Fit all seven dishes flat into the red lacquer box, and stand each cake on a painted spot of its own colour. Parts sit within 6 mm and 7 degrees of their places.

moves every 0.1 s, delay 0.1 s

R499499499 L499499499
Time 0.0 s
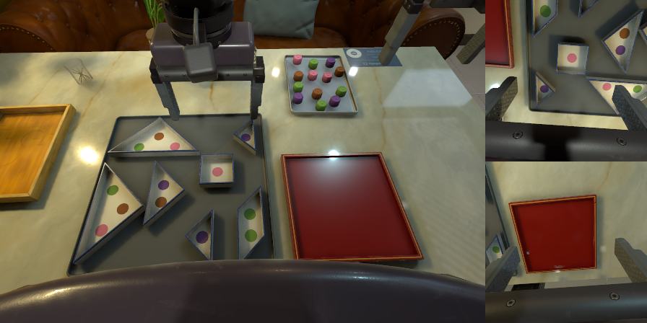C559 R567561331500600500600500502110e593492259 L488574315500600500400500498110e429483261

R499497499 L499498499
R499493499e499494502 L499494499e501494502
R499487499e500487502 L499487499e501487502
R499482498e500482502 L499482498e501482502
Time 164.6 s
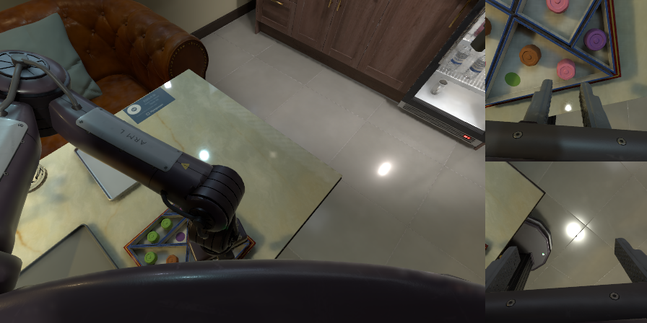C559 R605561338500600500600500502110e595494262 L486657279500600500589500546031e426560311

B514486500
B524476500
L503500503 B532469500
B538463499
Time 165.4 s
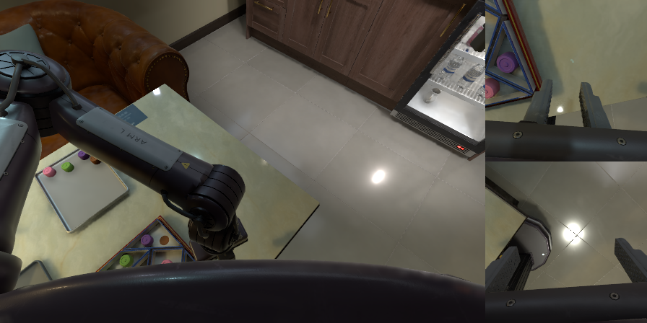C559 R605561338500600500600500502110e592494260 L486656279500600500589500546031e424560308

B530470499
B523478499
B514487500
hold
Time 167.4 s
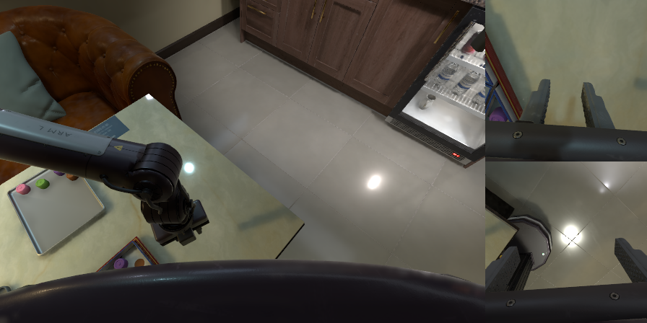C559 R605561338500600500600500502110e595494262 L462658291500600500589500546036e400556300

L447502526e456498456
Re497500504 L446503526501499500500e464504455
L444504525501499501500
L445503525500499501500
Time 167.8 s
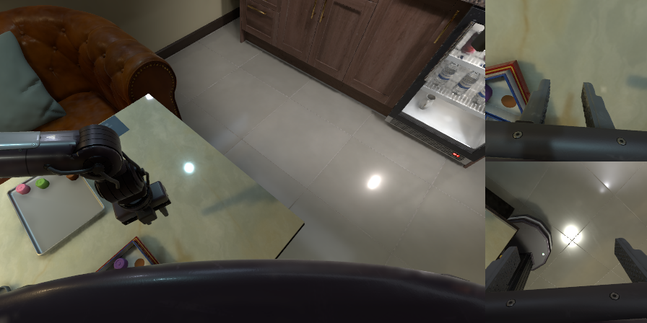C559 R606561338500600500600500502110e595494263 L438659303501600500588499548036e380553280

L446503526500499500500e485503472
Re497501504 L446502526500499500500e490505477
L446503525500499501500e494501486
L446503526501499501500
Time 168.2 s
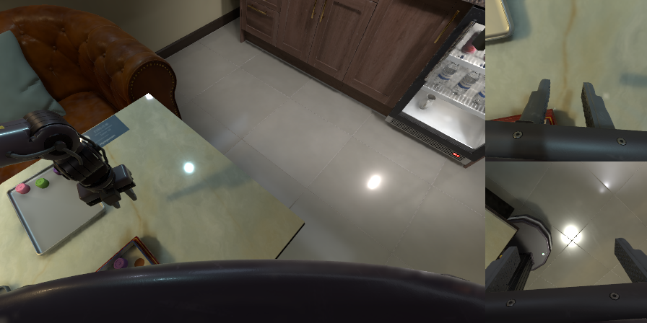C559 R606560338500600500600500502110e595494263 L414660315501600500587500549036e373554267

L446503526501499500500
L447502525500499500500
L447502525500499501500
L447502526
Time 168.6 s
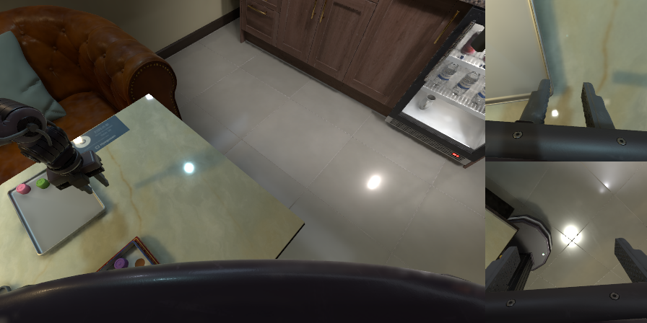C559 R606561338500600500600500502110e595494263 L390663327501600500586500551036e372555265

L448502525501499500500
L453502522e511502523
L458501519500499501500e514503526
L468500515
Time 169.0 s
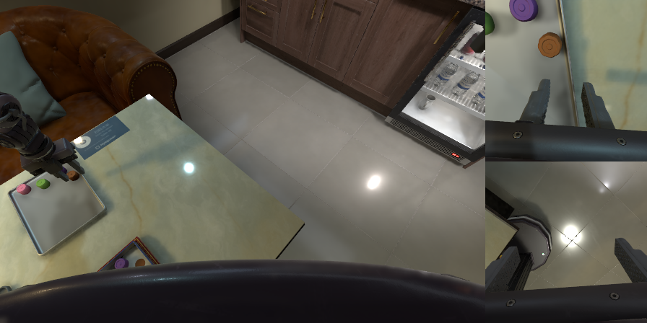C559 R606561338500600500600500502110e596494262 L368665337501600500586499552036e376556272

L477500511
L488499505
hold
hold
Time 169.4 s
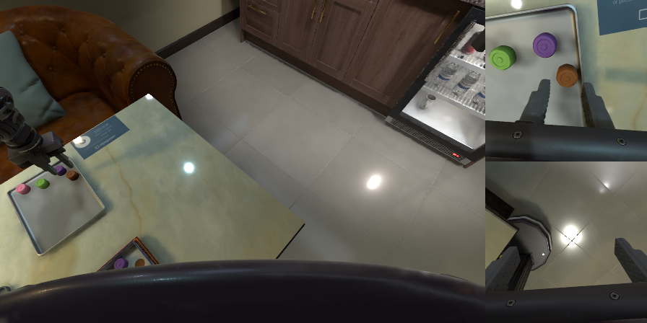C559 R606561338500600500600500502110e595494262 L359664342501600500585500552036e380557279

L501499499
hold
L501501499
L501507499
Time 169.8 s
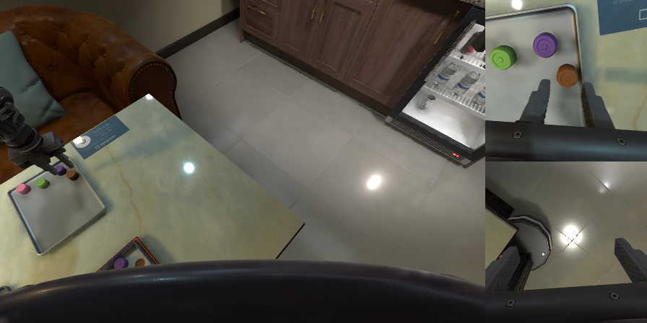C559 R606561338500600500600500502110e595494262 L359664342500600500585500552036e380557279

L502514499
L502516499
L501516499501500500494
L501513499
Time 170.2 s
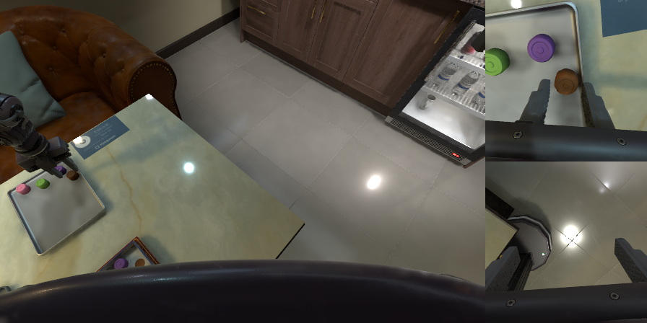C559 R606561338500600500600500502110e595494262 L360671342500600500585500552036e381560281

L501509499
hold
L501500499
hold
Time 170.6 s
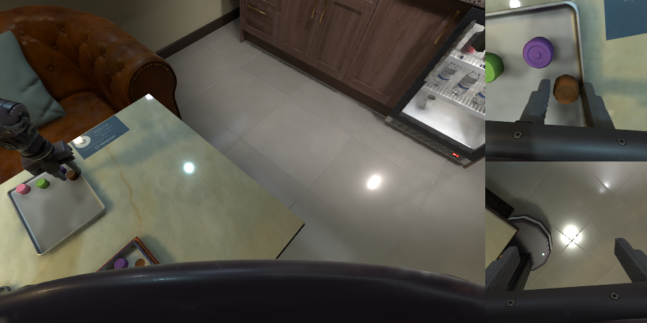C559 R606561338500600500600500502110e595494262 L360674342500600501585499552036e382563282

hold
hold
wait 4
L502498499
hold
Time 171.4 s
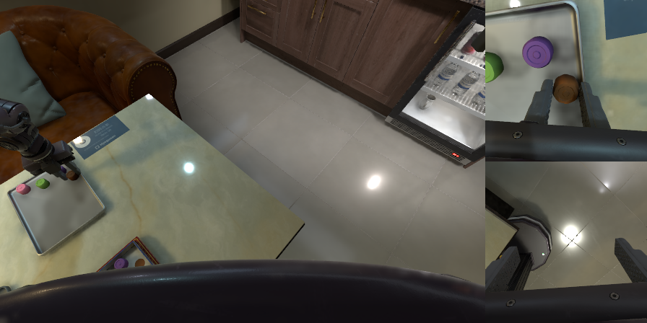C559 R606561338500600500600500502110e595494262 L360674342500600500585500552030e382563282

hold
hold
L500499498500500500497
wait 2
L501498499
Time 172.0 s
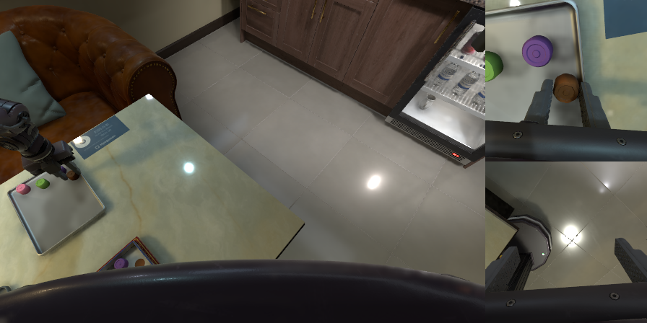C559 R606561338500600500600500502110e595494262 L360674342500600500585500552030e382563282

hold
hold
L501499499
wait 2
L500489499
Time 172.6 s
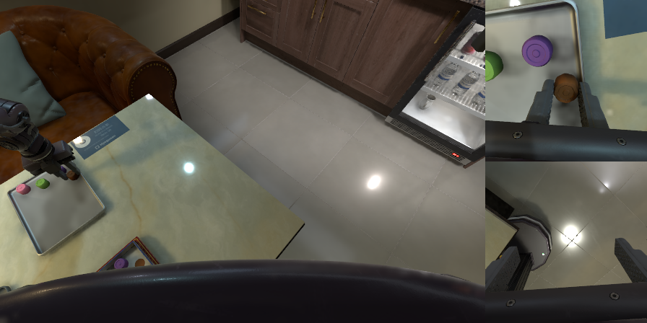C559 R606561338500600500600500502110e595494262 L360674342500600500585500552027e382563282

L501478498500500501500
L509471493500501501500
L519470485500503500500
L532478475500508500500
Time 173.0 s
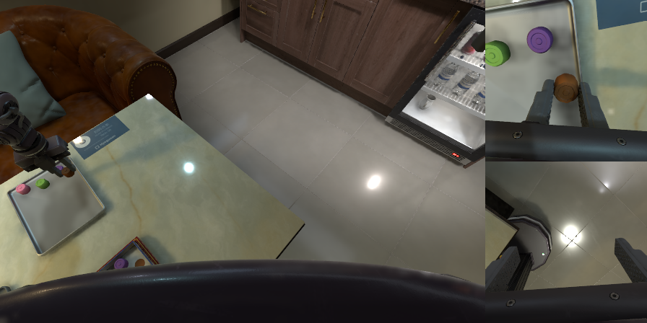C559 R606561338500600500600500502110e595494262 L363665340499600500586500551027e379558278

L543488467499514500500
L548495465499519500500
L549498465500524500500
L550500464500527499500
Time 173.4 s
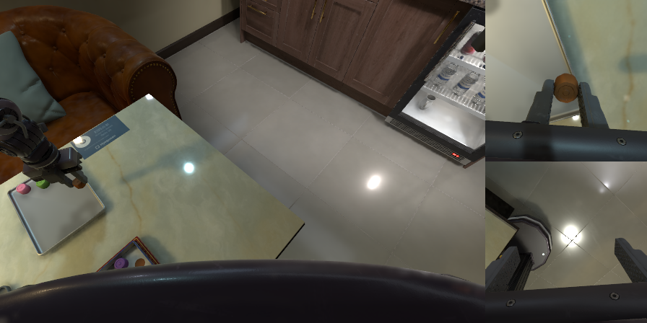C559 R606561338500600500600500502110e595494263 L381660326499600500596501529027e372554264

L550500464499529499500
L549500464499529500500
L547500464500527500500
L542499468500522499500
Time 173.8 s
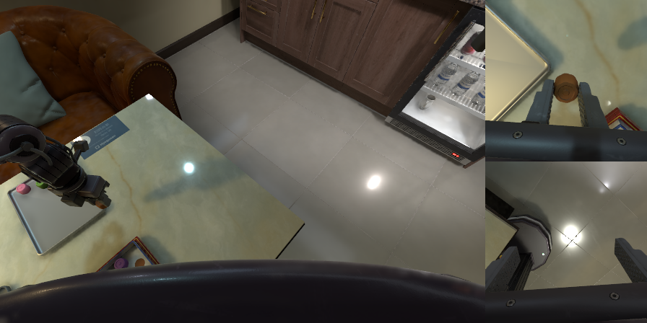C559 R606561338500600500600500502110e595494263 L403660311499600500599501485027e369555256

L536499473499517499500
L528500479499512499500
L520500485500507500500
L510500492500503500500
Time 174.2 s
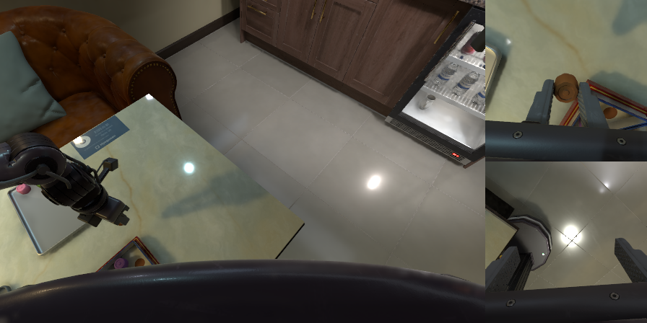C559 R606561339500600500600500502110e595494263 L417660300499600500593501462027e369555256

hold
hold
L500499499
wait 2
B499499501
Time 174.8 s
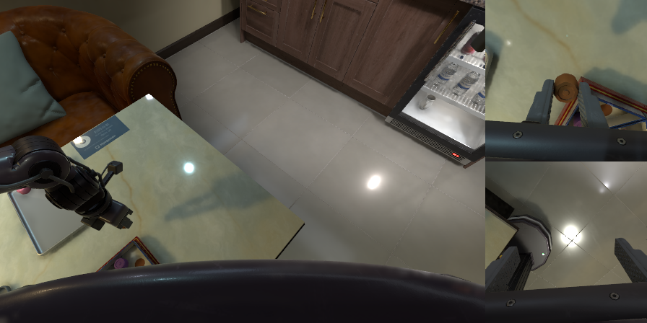C559 R606561338500600500600500502110e595494263 L419660299500600500592500461027e369556257

B498498502
B497496503
B496495503
B495495504
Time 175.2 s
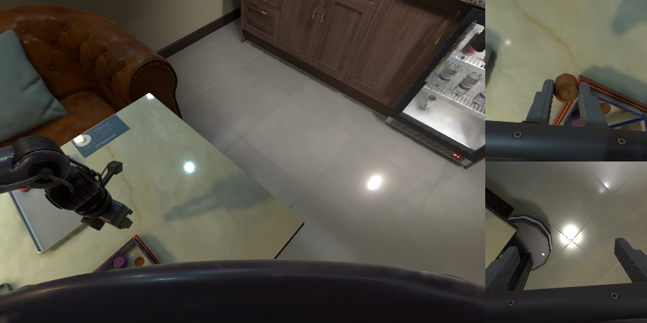C559 R606561338500600500600500502110e595494263 L419660299500600500592500461027e369556257

B494495505
B493494506
B493493506
B493493506
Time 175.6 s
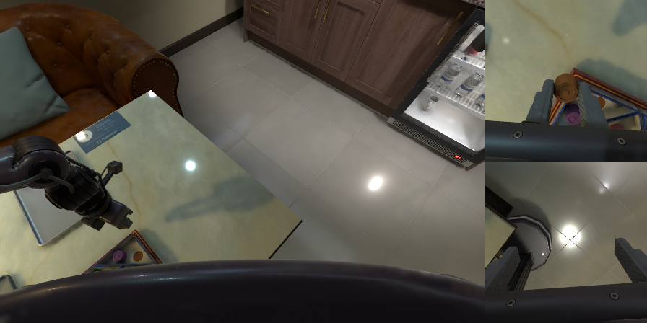C559 R606561338500600500600500502110e595494263 L419660299500600500592500461027e369556257

B493493506
B493493506
B494493506
B494494505
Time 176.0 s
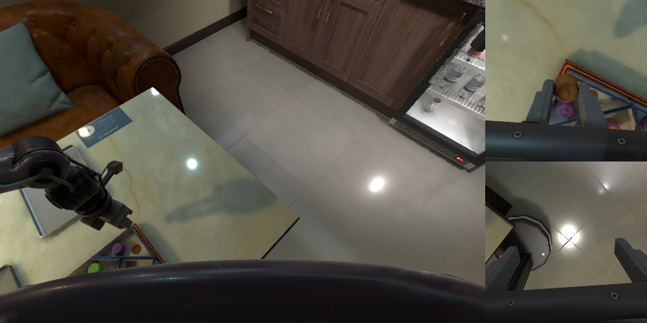C559 R606561338500600500600500502110e594494263 L419660299500600500592500461027e369556257

B495494504
B495495504
B496496504
B497498503
